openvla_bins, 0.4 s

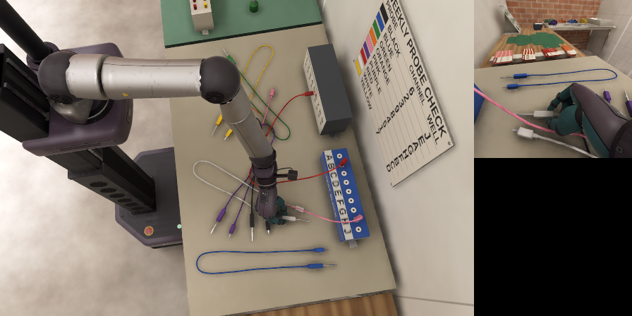R 151 192 1146, 54 49 68, -42 86 -27, 1, tips 13 34 124, 20 58 126, 6 44 69, -10 40 61, -21 40 56. Base. Camera 1168, -5 -33 -94

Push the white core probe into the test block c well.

128 129 128 128 128 128 20 128 122 130 127 133 129 128 128 130 128 128 130 127 128 130 128 128 128
